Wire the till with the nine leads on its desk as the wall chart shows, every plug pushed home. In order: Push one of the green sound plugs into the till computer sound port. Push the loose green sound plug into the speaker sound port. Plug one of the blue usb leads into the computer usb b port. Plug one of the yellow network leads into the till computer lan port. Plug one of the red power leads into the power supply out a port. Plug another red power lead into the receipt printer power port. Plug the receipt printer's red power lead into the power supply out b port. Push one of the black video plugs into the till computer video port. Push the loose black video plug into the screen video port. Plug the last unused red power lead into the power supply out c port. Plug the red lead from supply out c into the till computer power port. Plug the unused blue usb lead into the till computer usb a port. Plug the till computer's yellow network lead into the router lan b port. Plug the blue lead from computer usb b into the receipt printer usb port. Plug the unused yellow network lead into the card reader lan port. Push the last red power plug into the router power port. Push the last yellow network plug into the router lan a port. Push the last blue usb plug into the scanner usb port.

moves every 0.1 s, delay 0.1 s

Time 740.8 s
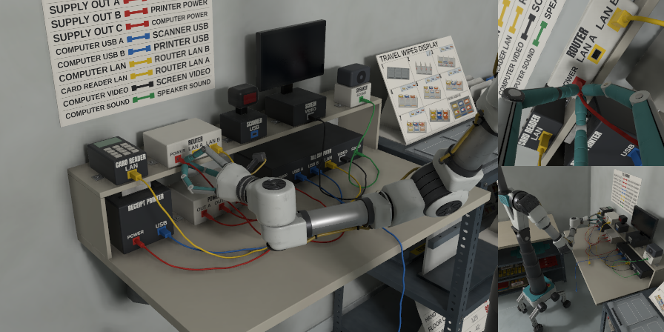C525 R464644566434507575505600495004t500490700i506504700m493504700e598644532

Rt500501499i499499499m502499500
Rt500503497i499498499m503499500
Rt500507495i494496496m508496497
Rt500510496i491493494m511493494
Rt500512497i488491492m514491492
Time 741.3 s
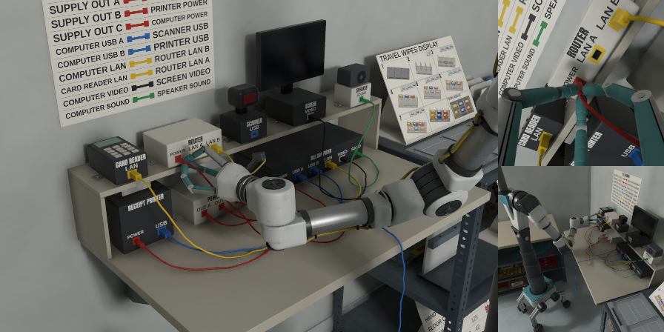C525 R464644566434507575505600495004t500491699i507504699m494505700e598644532

Rt500514498i484488491m516489490
Rt500514500i481486491m518486490
Rt500513500i480485491m520484489
hold
hold
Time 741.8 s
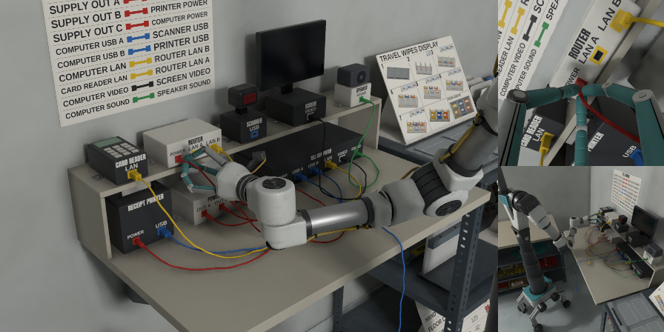C525 R464644566434507575505600495003t500490703i506503699m495503698e598644532

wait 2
R498500503
R496500504
R495500506
R495500507t500507494i496500499m503500500
Rt500504495i493500499m505500502
